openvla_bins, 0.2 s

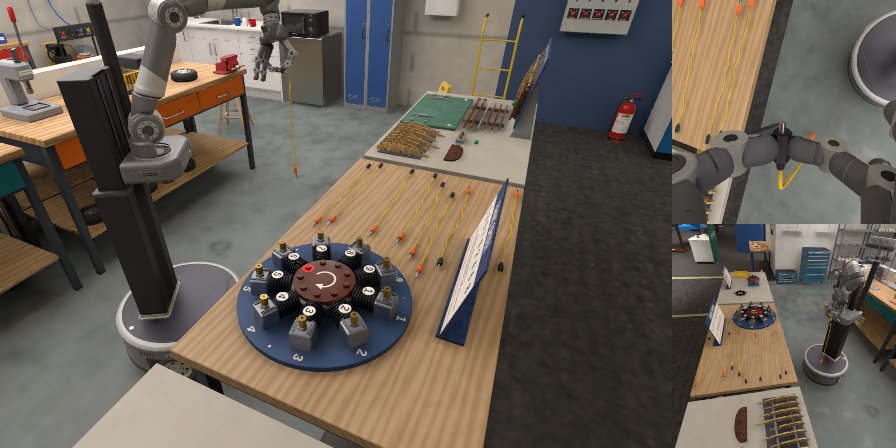R -220 -609 1578, 17 97 18, -94 10 32, 6, tips 0 -17 158, 30 95 176, 0 12 160, -30 95 176. Base. Camera 1644, 0 -83 -56

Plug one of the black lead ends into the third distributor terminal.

128 116 120 128 128 128 0 128 128 128 128 128 128 128 128 128 128 128 128 128 128 128
